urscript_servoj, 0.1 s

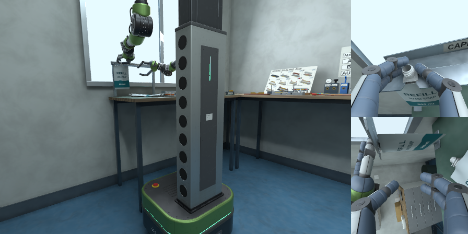R joints -3 7 58 118 -80 54, 546 19 1031, 35 88 -32, -4 -33 -94, 38, tips 0 -28 145, 12 27 147, -12 27 147. L joints -10 -3 97 34 -37 42, 656 129 1103, 96 15 -25, 5 -92 -39, 15, tips 0 18 146, 12 -10 145, -12 -19 147. Torso joints 836. Base. Camera -779 665 864, 79 -59 -15, -60 -80 -1
servoj([-0.0546, 0.1298, 1.0192, 2.0681, -1.4030, 0.9472]) # right
rq_move(178) # right
set_thumb([0.000, -0.028, 0.145]) # right
set_index([0.012, 0.027, 0.147]) # right
set_middle([-0.012, 0.027, 0.147]) # right
servoj([-0.1705, -0.0523, 1.6903, 0.6004, -0.6394, 0.7412]) # left
rq_move(224) # left
set_thumb([0.000, 0.018, 0.146]) # left
set_index([0.012, -0.010, 0.145]) # left
set_middle([-0.012, -0.019, 0.147]) # left
set_torso([0.836])
set_base([0.000, 0.000, 0.0000])

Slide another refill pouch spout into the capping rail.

rq_move(177) # right
rq_move(192) # left
set_thumb([0.000, 0.026, 0.146]) # left
set_index([0.012, -0.023, 0.147]) # left
set_middle([-0.012, -0.024, 0.147]) # left
set_base([0.000, 0.000, 0.0002])
